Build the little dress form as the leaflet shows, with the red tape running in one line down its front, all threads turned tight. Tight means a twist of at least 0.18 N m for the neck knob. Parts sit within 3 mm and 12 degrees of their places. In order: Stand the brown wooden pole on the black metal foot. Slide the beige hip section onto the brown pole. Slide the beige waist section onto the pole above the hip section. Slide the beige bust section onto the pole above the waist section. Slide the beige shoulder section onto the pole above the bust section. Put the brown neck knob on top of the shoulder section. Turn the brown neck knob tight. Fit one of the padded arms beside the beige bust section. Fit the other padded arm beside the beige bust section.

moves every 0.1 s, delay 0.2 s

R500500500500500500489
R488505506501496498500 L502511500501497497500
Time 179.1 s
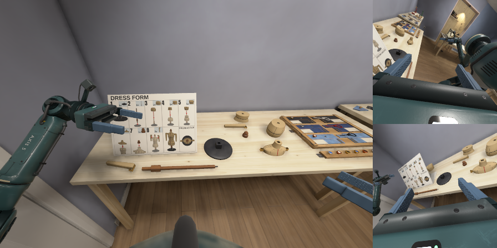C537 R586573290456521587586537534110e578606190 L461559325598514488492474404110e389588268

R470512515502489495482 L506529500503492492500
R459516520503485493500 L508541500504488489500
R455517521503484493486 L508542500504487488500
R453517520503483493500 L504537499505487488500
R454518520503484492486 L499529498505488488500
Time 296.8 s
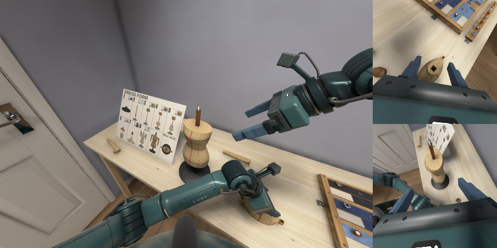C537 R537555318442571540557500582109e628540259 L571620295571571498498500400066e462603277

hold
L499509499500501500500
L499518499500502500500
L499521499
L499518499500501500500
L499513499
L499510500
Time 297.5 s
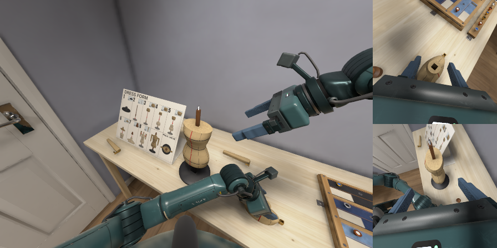C537 R537555318442571540557500582109e628540259 L570626295571571497496500400066e461605276

L500505500
hold
hold
L500500500500500500496
hold
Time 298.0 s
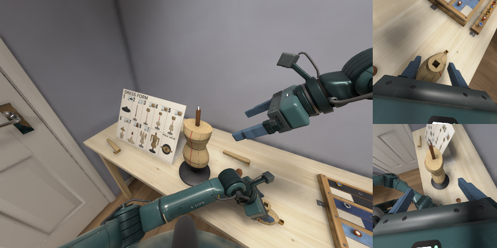C537 R537555318442571540557500582109e628540259 L570630295571571497496500400066e460606275

L500500500500500500496
hold
L500500500500500500496
hold
L500500500500500500496
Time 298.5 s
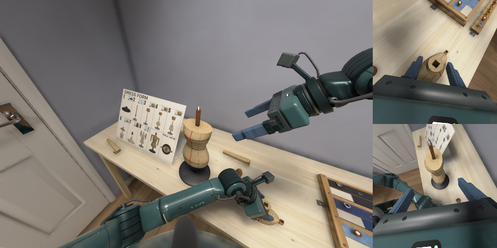C537 R537555318442571540557500582109e628540259 L570630295571571497496500400055e460606275

hold
L500500500500500500496
hold
L500500500500500500496
hold
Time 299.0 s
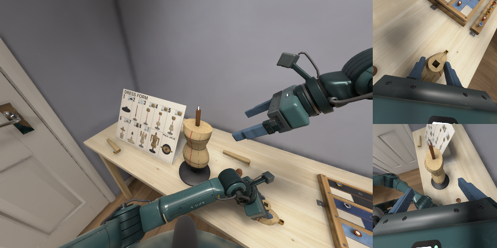C537 R537555318442571540557500582109e628540259 L570630295571571497496500400046e460606275

L500500500500500500496
hold
L500501500500500500496
hold
L500501499500500501496
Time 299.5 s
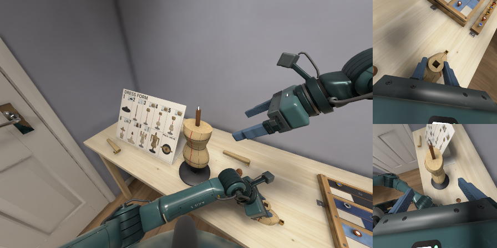C537 R537555318442571540557500582109e628540259 L570630295571570497496500400037e460606275

hold
L500501500
L500501500500500500496
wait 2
L500494501500500500506
L500485501
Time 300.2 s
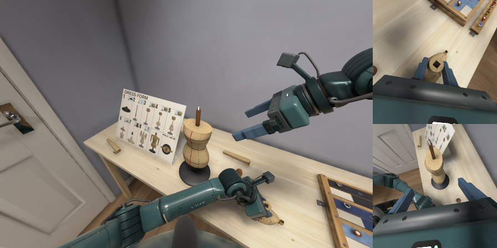C537 R537555318442571540557500582109e628540259 L570630294571571497496500400035e460606275

L498475500500500500506
L492471498501501499500
L478474495502505496500
L464481492503509493506e462509499
L456485490504511491500
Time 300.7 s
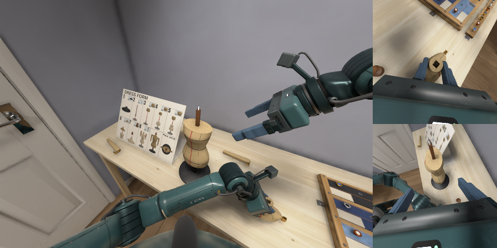C537 R537555318442571540557500582109e628540259 L568621294571571497495500400032e459604277

L453486489504511490500
L453484491504511491506
L454481495504511492500
L457477500503509495500
L458474504503506498500
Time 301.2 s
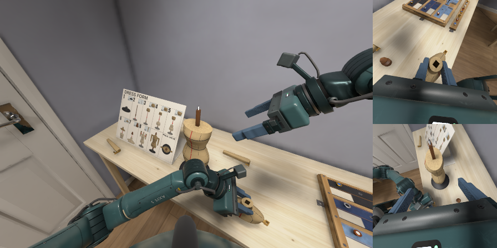C537 R537555318442571540557500582109e628540259 L546612289579560488478510403030e435607276

L460470508503504501500
L463467512503503502500
L465465515503503503500
L465464516503503503500e482479513
L464463516503503503506
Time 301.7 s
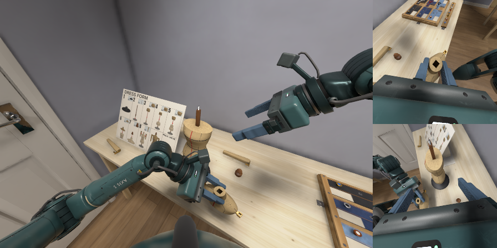C537 R537555318442571540557500582109e628540259 L524597292579559483468516407030e417600280

L465463516503503503500
L465463517503502502500
L465463517503502502500
L466464516503503503500
L467464517503503503500
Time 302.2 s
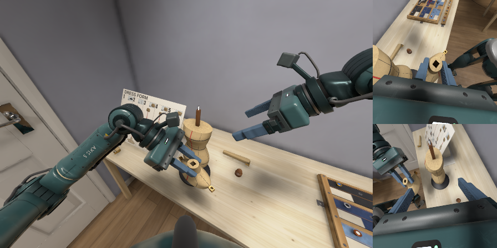C537 R537555318442571540557500582109e628540259 L504577301575564483463520409029e407587286

L471468520503503503500
L475472525
L482478532498496502500
L489483538494491503500
L496488543491487504500
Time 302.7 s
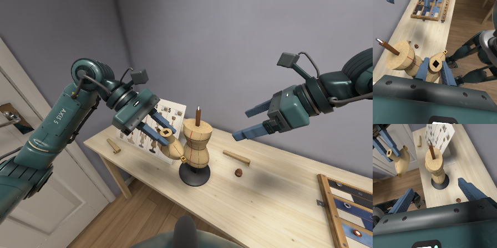C537 R537555318442571540557500582109e628540259 L488560311571568483457522412029e401573291

L501492548490485503500
L504495552490485503500
L505496550491486503500
L504498531494491502500
L502500511
